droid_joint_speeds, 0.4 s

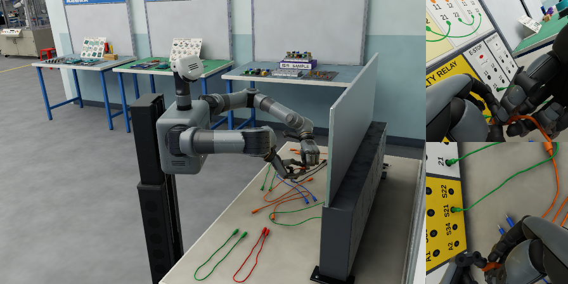R joints 92 37 -90 113 -141 79 72, 533 44 144, 92 37 -12, 5 -42 -91, 7, tips 17 33 124, 25 59 125, 6 55 125, -13 41 66. L joints 63 67 -64 109 119 -35 -33, 559 42 139, 0 -37 -93, -32 88 -35, 0, tips 18 -33 108, 25 -56 108, 6 -45 64, -14 -43 56. Torso joints 660. Base. Camera 492 -1497 921, -20 90 -39, 98 19 -6

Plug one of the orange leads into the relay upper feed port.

[0.00, 0.00, 0.00, 0.00, 0.00, 0.00, 0.00, 1.00, 0.001, 0.018, -0.007, -0.002, -0.008, -0.004, 0.000, -0.012, -0.005, 0.000, 0.000, 0.000, 0.00, 0.00, 0.00, 0.00, 0.00, 0.00, 0.00, 1.00, 0.000, 0.000, 0.000, 0.000, 0.000, 0.000, 0.000, 0.000, 0.000, 0.000, 0.000, 0.000, 0.000, 0.000, 0.000, 0.000]
